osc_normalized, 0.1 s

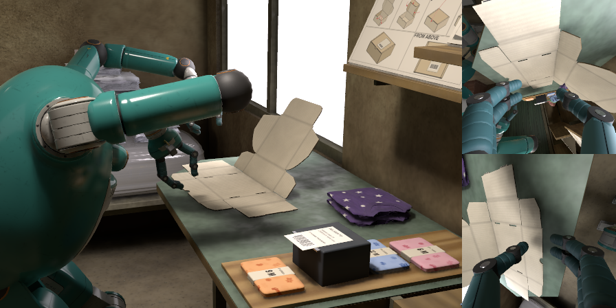R 338 36 80, 49 11 -87, -84 -20 -50, 34, tips 0 -26 145, 12 25 146, -12 25 147. L 455 348 144, 20 -72 -66, 97 4 25, 54, tips 0 36 145, 12 -35 147, -12 -35 146. Base. Camera 130 -1457 571, 21 94 -27, 98 -22 0

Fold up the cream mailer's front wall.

[0.000, 0.000, 0.000, 0.000, 0.000, 0.000, 0.46, 0.000, 0.000, 0.000, 0.000, 0.000, 0.000, 0.000, 0.000, 0.000, 0.000, 0.000, 0.000, 0.000, 0.000, 0.000, 0.14, 0.000, 0.000, 0.000, 0.000, 0.000, 0.000, 0.000, 0.000, 0.000, -0.023, -0.054, 0.008]
